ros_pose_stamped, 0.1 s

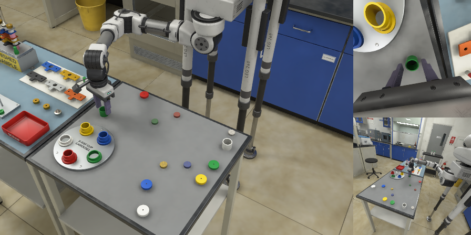R 654 -218 34, 0 0 -100, -18 -98 0, 48. Base. Camera 1393 579 972, -62 -39 -69, -53 85 0
pose: {position: {x: 0.6537, y: -0.2178, z: 0.0337}, orientation: {x: 0.996, y: -0.092, z: 0.002, w: 0.000}}
gripper: {position: 0.0481}
base: {forward: 0.0000, left: 0.0000, turn_left: 0.000}

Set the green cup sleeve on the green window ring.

pose: {position: {x: 0.6537, y: -0.2178, z: 0.0317}, orientation: {x: 0.996, y: -0.092, z: 0.002, w: 0.000}}
gripper: {position: 0.0301}
base: {forward: 0.0000, left: 0.0002, turn_left: 0.000}
